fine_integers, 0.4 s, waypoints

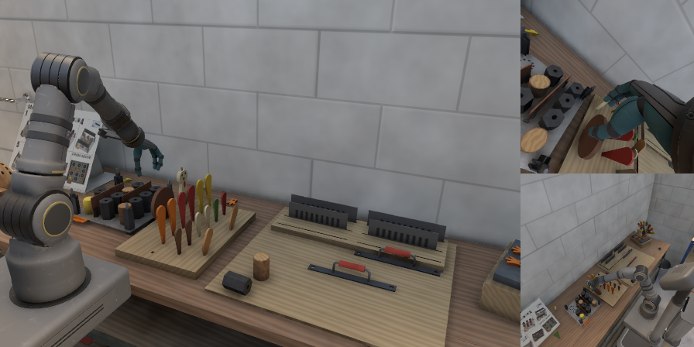R 536 131 182, 0 2 -100, 99 -15 -1, 52, tips 12 7 105, 18 72 105, 4 72 105. Base. Camera -413 -676 657, 84 38 -38, 42 -91 1
53622,13147,18174,-23751,-20320,-136,5233,1238,712,10479,1787,7180,10511,384,7229,10514,0,0,0

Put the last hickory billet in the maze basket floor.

53665,-4611,18168,-27687,-14650,-128,5246,1248,687,10477,1782,7203,10582,387,7181,10589,3,23,-1
